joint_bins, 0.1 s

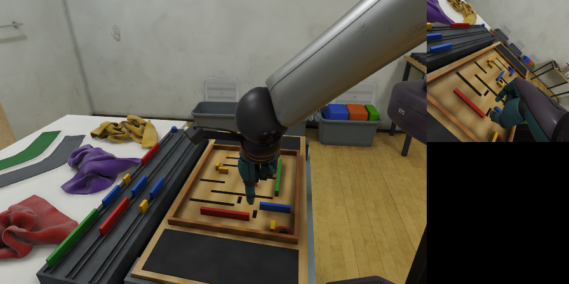R joints -51 62 -50 107 18 43 102, 454 -18 120, 1 3 -100, -20 -98 -3, 12, tips 15 28 125, 15 66 125, 7 43 73, -10 41 64, -22 40 58. Torso joints 770. Base. Camera 561 451 481, -7 -89 -45, -99 11 -6

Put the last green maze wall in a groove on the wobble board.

133 129 130 119 123 122 117 29 128 128 128 128 128 128 128 128 128 128 128 128 128 128 128 128 128 128 128
